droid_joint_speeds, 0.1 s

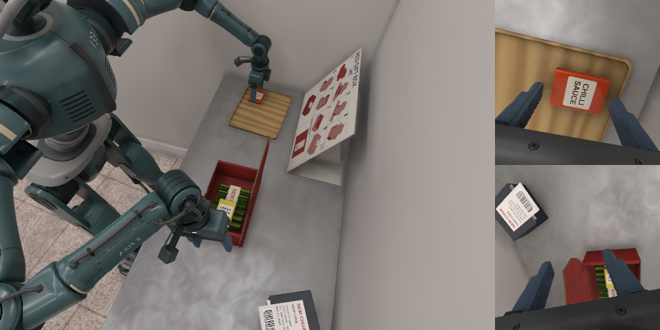R joints 75 50 -70 110 72 -93 -37, 485 -215 997, 25 1 -97, -97 -5 -25, 64. L joints 54 73 -81 77 86 -63 -1, 408 520 788, 0 -1 -100, 8 100 -1, 85. Torso joints 419. Base. Camera 595 -441 1658, -12 56 -82, 96 27 5

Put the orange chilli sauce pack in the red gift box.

[0.03, -0.01, 0.01, -0.01, 0.03, -0.03, 0.00, 0.42, 0.14, -0.08, -0.29, -0.11, 0.08, 0.14, -0.02, 0.22, -0.015, 0.000, 0.000, 0.00]
